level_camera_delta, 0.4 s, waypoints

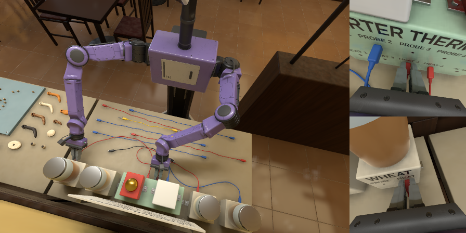R -506 934 226, -16 70 -69, -97 0 23, 12. L -45 934 120, -16 70 -69, -98 0 22, 12. Base. Camera 993, 5 88 47, 100 -5 0

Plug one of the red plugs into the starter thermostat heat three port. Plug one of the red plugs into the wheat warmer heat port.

R501500502500500500515 L501500501500500500515 B500500500
